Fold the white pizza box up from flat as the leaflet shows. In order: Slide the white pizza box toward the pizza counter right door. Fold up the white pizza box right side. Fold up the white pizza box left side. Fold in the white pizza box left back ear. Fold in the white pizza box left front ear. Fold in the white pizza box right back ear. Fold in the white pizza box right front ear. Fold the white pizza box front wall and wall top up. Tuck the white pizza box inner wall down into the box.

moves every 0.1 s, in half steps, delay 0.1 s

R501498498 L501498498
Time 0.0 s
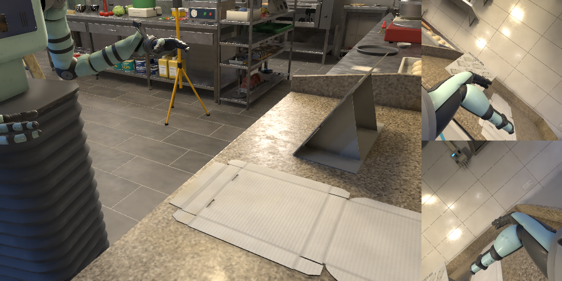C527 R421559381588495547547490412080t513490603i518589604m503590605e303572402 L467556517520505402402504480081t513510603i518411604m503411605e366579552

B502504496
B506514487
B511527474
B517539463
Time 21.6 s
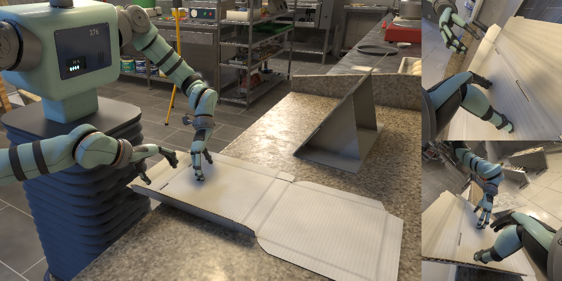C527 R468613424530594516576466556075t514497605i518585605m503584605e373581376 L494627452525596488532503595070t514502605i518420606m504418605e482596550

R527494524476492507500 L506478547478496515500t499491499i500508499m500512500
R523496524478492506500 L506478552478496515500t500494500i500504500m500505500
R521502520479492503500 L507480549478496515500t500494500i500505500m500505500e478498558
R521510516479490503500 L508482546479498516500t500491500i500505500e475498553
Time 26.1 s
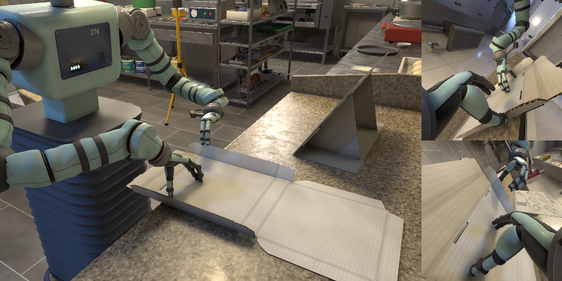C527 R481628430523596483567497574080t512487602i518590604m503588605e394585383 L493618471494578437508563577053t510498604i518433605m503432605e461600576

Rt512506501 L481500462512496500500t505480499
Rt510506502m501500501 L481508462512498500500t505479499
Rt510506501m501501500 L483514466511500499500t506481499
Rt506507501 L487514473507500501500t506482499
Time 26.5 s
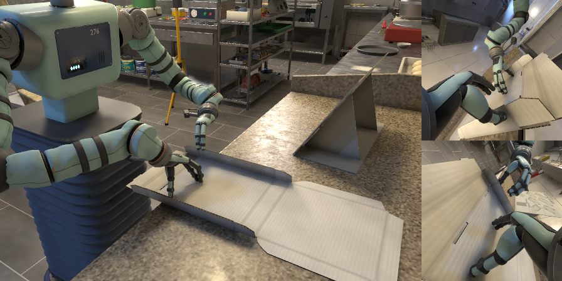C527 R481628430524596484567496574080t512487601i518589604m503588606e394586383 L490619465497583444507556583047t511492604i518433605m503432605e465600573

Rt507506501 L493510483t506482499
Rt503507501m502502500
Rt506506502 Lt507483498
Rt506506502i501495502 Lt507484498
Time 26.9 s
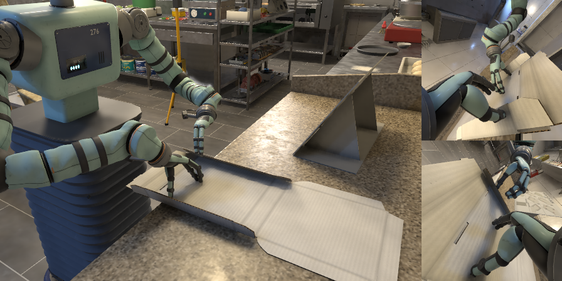C527 R481629430524596484567496574080t510487601i518590604m503589605e393586383 L490620464497584446507554584044t511489604i518433605m503432605e466600573

Rt506506502
R498518497t503507502m502502501 Lt508485498
Rt505506502
Rt507506502m503503500
Rt506506502 L496506489t508485498
Rt507506502 L498502492501500502500t509485498
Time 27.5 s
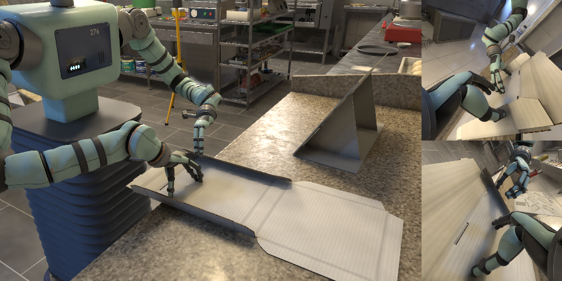C527 R481629430524596484567495574080t510487601i518589604m503588606e393586383 L490620464497584446507554584043t511488604i518433605m503432605e466600572

Rt506506502m503504500 L502492499505500502500
Rt505506502 L507482508509500500500t508489499
L512478516512500500500t505495499
Rt506506501 L513478518513500499500t501502501i500498500m500498500
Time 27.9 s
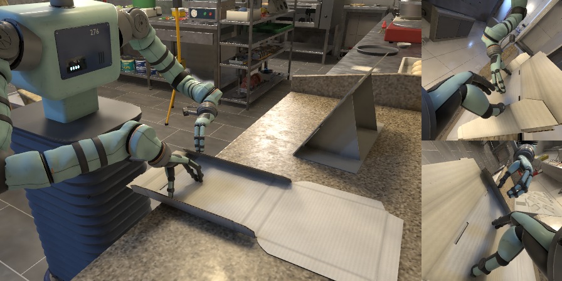C527 R481629430524596484567496574080t511488601i518589604m504590605e393586383 L491617466497587451507549587031t519476603i518433605m503432605e470596574

Rt505506502 L511476515516500500500t495518502i500492500m500493500
Rt502506502 L524474502513494499500t494525501i500487500m500488500
Rt506506502 L557476479504480500500t495526500i500484500m500484500
Rt505506502m501502500 L584480462497470499500t497520498i500486499m500485500
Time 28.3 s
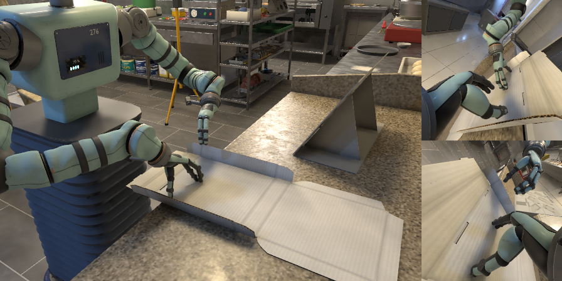C527 R481628430523596483568496574080t510488601i518589604m504590605e394586383 L496612468499591459504541591059t515495605i518422606m503423605e477592573

Rt506506502m501501500 L594484456493468499500e515516445
L598490454495466498500i500497499e511518439
Rt505506502 L599500455497466499500e513514433
Rt506506501 L597506456499468498500e513510430
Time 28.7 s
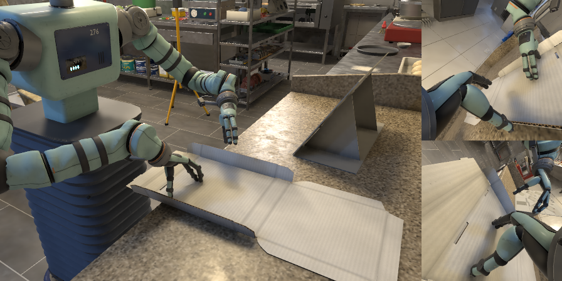C527 R481628430523596483568497574080t511488602i518589604m504590605e394586383 L517609458509590457482544588081t513510603i518412604m503411605e480595560

L596510455499468498500
Rt508506501i501495502 L596512455499468498500
Rt506507502m501500500 L597512456502468499500
L599512456502468499500
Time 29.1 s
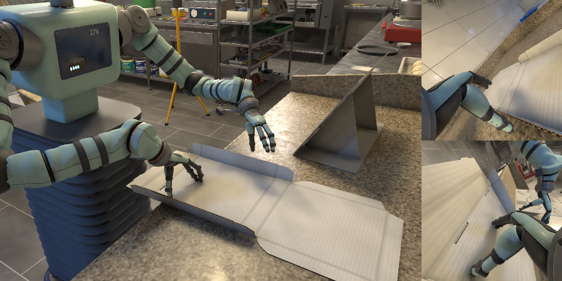C527 R481628430522596482568498574080t511488601i518589604m504591605e394586383 L538612448518590459462544581081t513510603i518412604m503411605e484594543

L598514454499466498500
Rt505508502 L586518456501468497500
L560524464501472497500
L532526471501480497500
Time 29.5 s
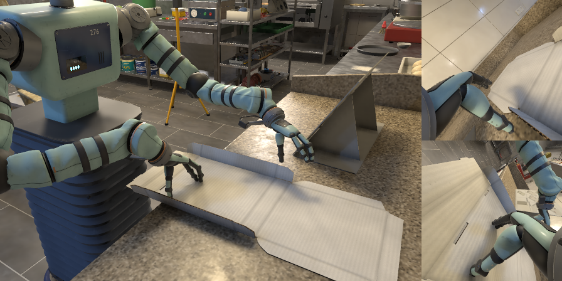C527 R481628430522596482568498574080t511488602i518589604m504590605e394586383 L558615439526590465445544571081t513510603i518412604m503411605e487589525

Rt505508502 L503522473502490499500
Rm500499500 L488510475502494499500
Ri500494502 L484498472499492498500
Rt505509502 L479492471500492500500
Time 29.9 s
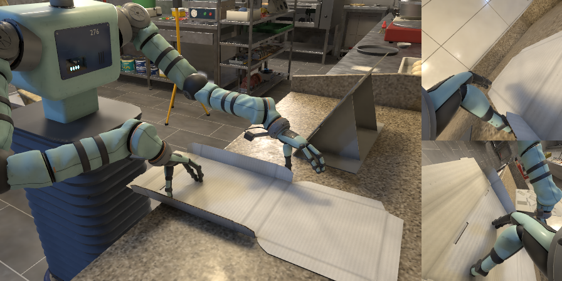C527 R481628430522596482568498574080t511488602i518589604m504590605e394586383 L559619433529590467440544566081t512510603i518412604m503411605e484589518

L474492474502492499500e479510480
Rt506509502 L469492481502490499500t502500500e480514493
L464492493500490500500e480520505
Ri501494502m500499500 L465494504500490500500t503501500e483522514
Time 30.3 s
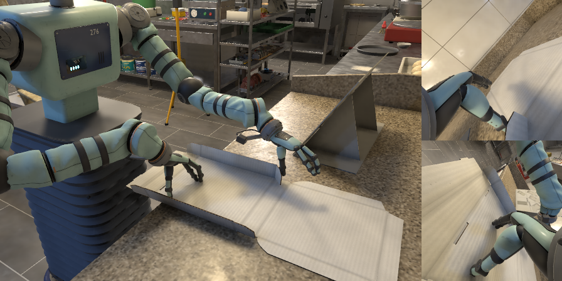C527 R481628430522596482568498574080t511488602i517589604m503590605e394586383 L553617429532590469435544562081t512510603i518412604m503411605e480592516

L467498512500490500500e485522522
Rm500498501 L472500520500490500500e488520527
L478500526500492500500e489520529
L485504529500494500500e487518526
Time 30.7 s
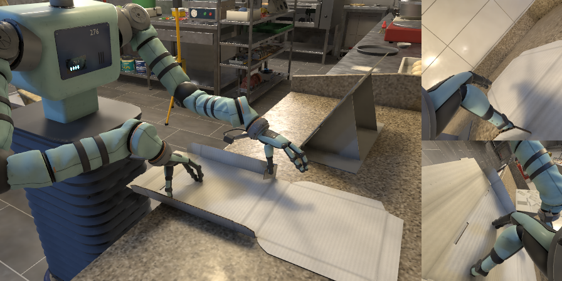C527 R481628430522596482568498574080t511488602i517589604m503590605e394586383 L546616433534590472431545557081t514510604i518412604m503411605e477597522

L490506527501496502500t500502499
Rt506509502i502494502 L497506523t499502499
Rm501498500 L500506516500500500500
L501504511t498502499
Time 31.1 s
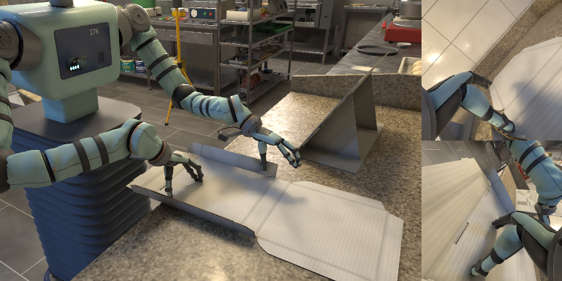C527 R481628430522596482568498574080t511488602i517589604m503590605e394585383 L544617438535590472429544555081t514510603i518412604m503411605e475599526

Rt506510502
Lt498501499
L500498500
Rm500498501 Lt500500499
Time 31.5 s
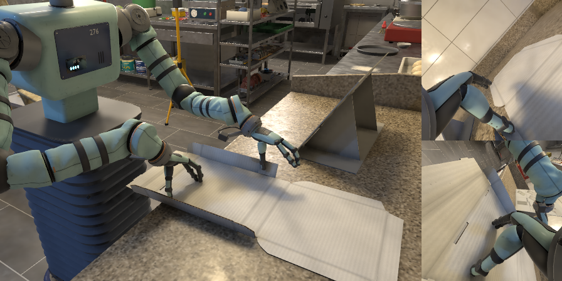C527 R481628430522596482568498574080t511488602i518590604m504590605e394585383 L544618439535590472430544555081t513511602i518412604m503411605e475600527

Lt499499500
L501490493t498498500
Rt506510503 L501478481t497497501e514488488
L487462489500504500500t499497501e513492502
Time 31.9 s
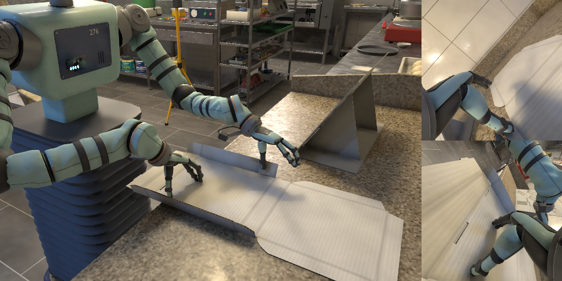C527 R481628430522596482568498574080t511488602i518590604m504590605e394585383 L544616438535590472430544555081t512510602i518412604m503411605e476598525

Ri501493503 L465448511500508500500t501500501e502506524
L442456535500510500500t501502501
L429480554500508500500t501502500
Rt506510502 L424496561501506502500
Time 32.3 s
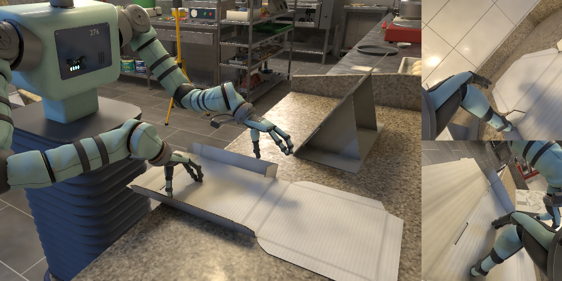C527 R481628430523596483567497574080t511487602i518588605m504589605e394586383 L535608443534589470433545559081t512510603i518412604m503411605e473603534

L422504565501506502500
Rt506510502i501495501 L422504565500506500500
Rm499499500 L422504565500506500500e448520575
Ri501496501 L422506565503508501500
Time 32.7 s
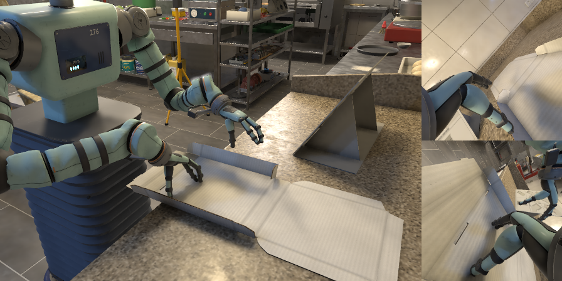C527 R481628430522596483567498574080t511488602i518587605m504589605e394586383 L518608457532589468436545562081t513510603i518412604m503411605e461609549

Rt506508501m500499500 L422508565503508501500
L424516564501506502500
Rt506509502i502497501 L426528560501508502500
L440540543
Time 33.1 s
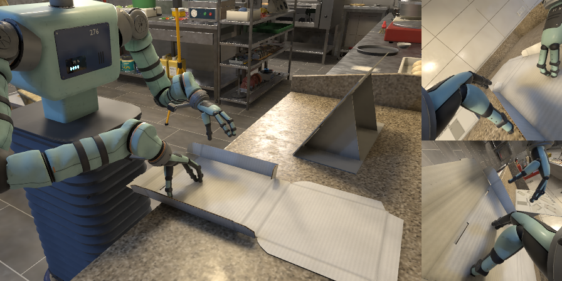C527 R481628430522596483567498574080t511488602i517588605m503589605e394586383 L501611471531589467439545565081t513510603i518412604m503411605e448610567

Ri502498501 L459546521501504502500
Rm501500500 L477538499
L486522483
L487506473500498500500
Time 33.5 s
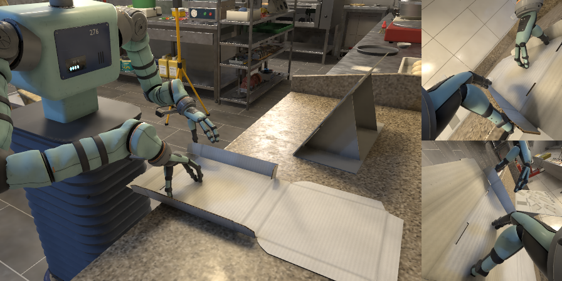C527 R481628430522596483568498574080t511488602i518589604m503589605e394586383 L492619475529590467440544567081t513510603i518412604m503411605e440610570

Rt506509502 L486494467500496500500t501501500
Rm500501500 L493488463500496500500
L501488461500496500500
L511490462500496500500
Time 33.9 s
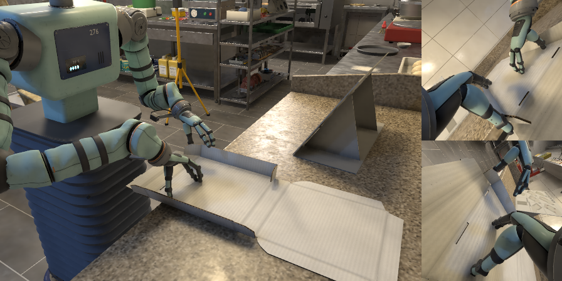C527 R481628430522596482568498574080t511488602i518589604m503589605e394586383 L490618468530590468439544566081t512511603i518412604m503411605e438613561

Ri502497501 L521492465500496500500t502499500
L532496471500494500500
Rt506509502 L538498478e526500474
L540500489500496500500t501498501e533496488
